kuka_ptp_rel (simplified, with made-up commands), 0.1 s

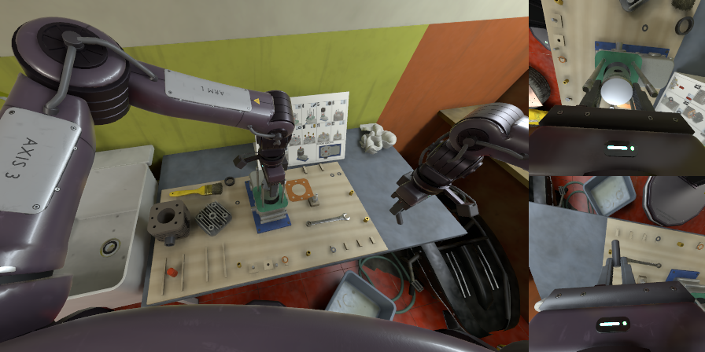R joints 112 72 -119 110 -81 4 -83, 422 -361 993, 0 0 -100, -49 87 0, 14. L joints 109 5 -122 86 -61 21 99, 495 3 977, 0 0 -100, 95 31 0, 56. Torso joints 791. Base. Head 3 52. Camera 131 1 1495, 61 3 -79, 5 -100 0

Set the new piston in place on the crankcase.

R: GRIP(0.0)
L: PTP_REL {A1 -0.30, A2 -0.09, A3 -0.11, A4 -0.16, A5 0.14, A6 -0.21, A7 -0.04}
L: GRIP(45.7)
